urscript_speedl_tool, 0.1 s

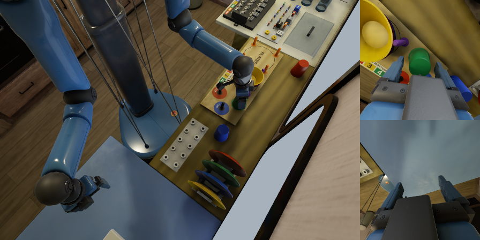R -312 728 52, 0 100 0, -75 0 -66, 94. L 250 836 473, 20 98 -2, -7 0 -100, 82. Base. Camera 1671, -3 91 40, 100 3 0

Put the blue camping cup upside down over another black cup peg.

speedl(in_tool([0.000, 0.000, 0.000, 0.00, 0.00, 0.00]), a=5) # right
rq_move(0) # right
speedl(in_tool([0.002, 0.008, -0.136, 0.00, 0.00, 0.00]), a=5) # left
rq_move(33) # left
set_base([0.000, 0.000, 0.00])
